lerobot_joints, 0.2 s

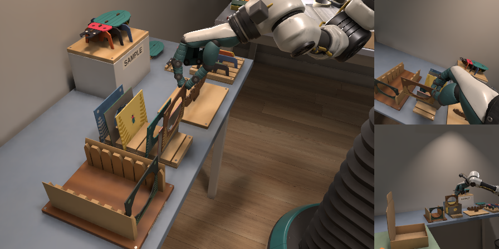R joints 6 19 109 -15 -75 72, 491 -401 194, 42 3 -91, 45 -87 19, 0, tips 16 41 123, 23 54 125, 6 54 124, -10 43 56, -22 42 51. Torso joints 444. Base. Camera 847 -7 540, -51 -56 -65, -76 65 4
{"j1.pos": 5.7, "j2.pos": 19.5, "j3.pos": 109.3, "j4.pos": -15.3, "j5.pos": -75.4, "j6.pos": 72.1, "grip.pos": 0, "thumb_x.pos": 15.6, "thumb_y.pos": 41.5, "thumb_z.pos": 122.9, "index_x.pos": 23.5, "index_y.pos": 54.5, "index_z.pos": 124.6, "middle_x.pos": 6.5, "middle_y.pos": 54.5, "middle_z.pos": 124.0, "ring_x.pos": -9.8, "ring_y.pos": 43.1, "ring_z.pos": 56.5, "little_x.pos": -22.0, "little_y.pos": 41.5, "little_z.pos": 51.3, "t1.pos": 444.1, "forward.pos": 0.0, "left.pos": 0.0, "turn_left.pos": 0.0}

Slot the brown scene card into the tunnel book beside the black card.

{"j1.pos": 14.3, "j2.pos": 15.6, "j3.pos": 105.3, "j4.pos": -16.6, "j5.pos": -79.1, "j6.pos": 67.3, "grip.pos": 0, "thumb_x.pos": 16.5, "thumb_y.pos": 48.3, "thumb_z.pos": 120.6, "index_x.pos": 22.4, "index_y.pos": 49.5, "index_z.pos": 122.9, "middle_x.pos": 6.1, "middle_y.pos": 50.6, "middle_z.pos": 122.1, "ring_x.pos": -9.9, "ring_y.pos": 43.2, "ring_z.pos": 56.3, "little_x.pos": -21.7, "little_y.pos": 41.5, "little_z.pos": 51.2, "t1.pos": 444.1, "forward.pos": 0.0, "left.pos": 0.1, "turn_left.pos": 0.0}
